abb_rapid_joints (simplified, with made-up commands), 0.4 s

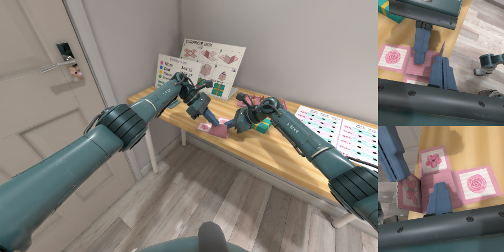R joints 59 20 -48 56 -92 65 -57, 639 -71 22, 22 71 -67, 96 -29 0, 0. L joints 77 -6 -42 15 -92 88 -92, 603 -37 72, -19 -72 -67, -96 27 -1, 0. Torso joints 275. Base. Camera 114 10 453, 76 9 -64, 12 -99 0
T_ROB_R: MoveAbsJ [58.8,20.1,-48.4,55.6,-91.6,65.1,-57.4], v10, fine, tool0;
T_ROB_R: g_MoveTo 0.0;
T_ROB_L: MoveAbsJ [76.7,-6.0,-42.2,15.1,-92.1,88.3,-91.8], v10, fine, tool0;
T_ROB_L: g_MoveTo 0.2;
Set_torso [275.4];
Set_base [0.0,0.0,0.0];

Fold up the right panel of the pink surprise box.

T_ROB_R: MoveAbsJ [57.6,27.8,-46.8,65.2,-89.6,68.4,-54.0], v150, fine, tool0;
T_ROB_R: g_MoveTo 0.4;
T_ROB_L: MoveAbsJ [76.7,-6.1,-42.0,15.1,-91.9,88.4,-92.0], v10, fine, tool0;
T_ROB_L: g_MoveTo 0.0;
Set_base [0.0,0.1,0.0];
